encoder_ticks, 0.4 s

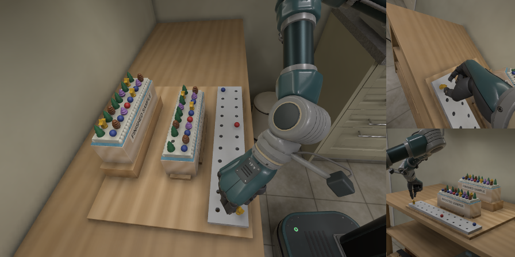R joints -63 147 53 123 -125 45 -100, 487 -6 81, 1 0 -100, 89 46 1, 10, tips 15 29 124, 16 65 125, 7 43 74, -10 40 66, -22 39 59. Torso joints 667. Camera 549 146 518, 7 -66 -75, -100 1 -10
1328,3716,2655,3444,630,2562,905,10,15,29,124,16,65,125,7,43,74,-10,40,66,-22,39,59,667

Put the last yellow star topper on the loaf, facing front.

1331,3708,2639,3436,639,2511,844,10,15,29,124,15,65,125,7,43,74,-10,40,66,-21,39,59,667
